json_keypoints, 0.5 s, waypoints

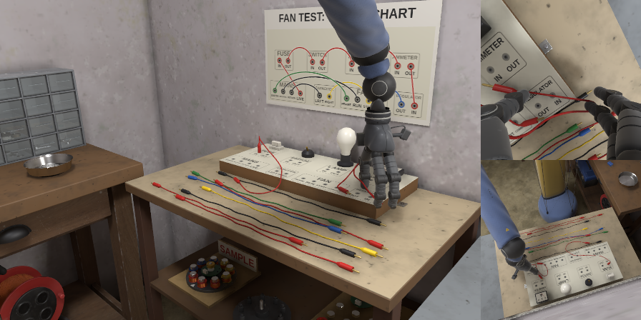R 892 -569 65, -3 -4 -100, -74 -67 5, 110, tips 0 -69 177, 15 70 178, -15 57 180. Base. Camera -94 -909 496, 75 58 -32, 60 -80 -4
{"arm": {"points": [896.4, -565.2, 184.9, 940.4, -525.6, 61.9, 844.3, -613.3, 68.1], "thumb": [0.0, -69.2, 177.0], "index": [15.2, 70.1, 178.3], "middle": [-15.2, 56.9, 179.5]}, "base": [0.0, 0.0, 0.000]}

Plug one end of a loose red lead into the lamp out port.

{"arm": {"points": [895.1, -566.7, 178.7, 951.5, -516.5, 51.9, 824.2, -631.1, 66.3], "thumb": [0.0, -92.0, 172.2], "index": [15.2, 75.9, 178.3], "middle": [-15.2, 106.5, 167.1]}}
